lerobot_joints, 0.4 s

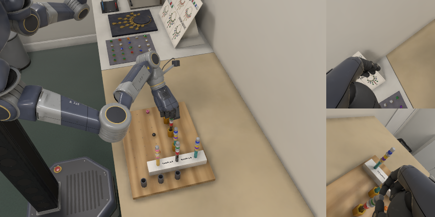R joints 13 73 -85 69 39 -109 124, 572 -138 151, 6 -1 -100, 30 -95 3, 3, tips 17 34 106, 18 58 108, 6 45 63, -11 42 56, -22 41 51. L joints 48 77 -28 93 52 -115 13, 505 339 417, 0 0 -100, -100 0 0, 96, tips 15 12 123, 21 -106 124, 4 -106 125, -13 -107 122, -28 -104 102. Torso joints 628. Base. Camera 390 -814 974, 14 65 -74, 97 -23 -1
{"right_j1.pos": 12.7, "right_j2.pos": 72.6, "right_j3.pos": -84.7, "right_j4.pos": 68.9, "right_j5.pos": 38.7, "right_j6.pos": -109.1, "right_j7.pos": 123.6, "right_grip.pos": 3, "right_thumb_x.pos": 17.3, "right_thumb_y.pos": 33.8, "right_thumb_z.pos": 106.1, "right_index_x.pos": 18.3, "right_index_y.pos": 57.8, "right_index_z.pos": 107.8, "right_middle_x.pos": 6.4, "right_middle_y.pos": 45.0, "right_middle_z.pos": 62.9, "right_ring_x.pos": -10.5, "right_ring_y.pos": 42.2, "right_ring_z.pos": 55.9, "right_little_x.pos": -21.9, "right_little_y.pos": 41.4, "right_little_z.pos": 51.0, "left_j1.pos": 47.8, "left_j2.pos": 76.6, "left_j3.pos": -28.3, "left_j4.pos": 93.3, "left_j5.pos": 52.1, "left_j6.pos": -115.0, "left_j7.pos": 13.2, "left_grip.pos": 100, "left_thumb_x.pos": 15.1, "left_thumb_y.pos": 12.0, "left_thumb_z.pos": 123.1, "left_index_x.pos": 21.1, "left_index_y.pos": -105.7, "left_index_z.pos": 124.2, "left_middle_x.pos": 4.0, "left_middle_y.pos": -106.2, "left_middle_z.pos": 125.3, "left_ring_x.pos": -12.5, "left_ring_y.pos": -106.9, "left_ring_z.pos": 121.5, "left_little_x.pos": -28.1, "left_little_y.pos": -104.4, "left_little_z.pos": 102.2, "t1.pos": 627.7, "forward.pos": 0.0, "left.pos": 0.0, "turn_left.pos": 0.0}

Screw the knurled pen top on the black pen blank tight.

{"right_j1.pos": -2.4, "right_j2.pos": 80.1, "right_j3.pos": -90.6, "right_j4.pos": 34.6, "right_j5.pos": 65.9, "right_j6.pos": -115.5, "right_j7.pos": 152.7, "right_grip.pos": 0, "right_thumb_x.pos": 18.2, "right_thumb_y.pos": 38.2, "right_thumb_z.pos": 103.3, "right_index_x.pos": 19.4, "right_index_y.pos": 51.9, "right_index_z.pos": 105.3, "right_middle_x.pos": 6.5, "right_middle_y.pos": 44.2, "right_middle_z.pos": 63.4, "right_ring_x.pos": -10.3, "right_ring_y.pos": 42.1, "right_ring_z.pos": 55.9, "right_little_x.pos": -21.5, "right_little_y.pos": 41.4, "right_little_z.pos": 50.9, "left_j1.pos": 47.7, "left_j2.pos": 76.7, "left_j3.pos": -28.2, "left_j4.pos": 93.3, "left_j5.pos": 52.1, "left_j6.pos": -115.0, "left_j7.pos": 13.3, "left_grip.pos": 100, "left_thumb_x.pos": 15.1, "left_thumb_y.pos": 12.0, "left_thumb_z.pos": 123.1, "left_index_x.pos": 21.1, "left_index_y.pos": -105.7, "left_index_z.pos": 124.2, "left_middle_x.pos": 4.0, "left_middle_y.pos": -106.2, "left_middle_z.pos": 125.3, "left_ring_x.pos": -12.5, "left_ring_y.pos": -106.9, "left_ring_z.pos": 121.5, "left_little_x.pos": -28.1, "left_little_y.pos": -104.4, "left_little_z.pos": 102.2, "t1.pos": 627.2, "forward.pos": 0.1, "left.pos": 0.1, "turn_left.pos": 0.0}
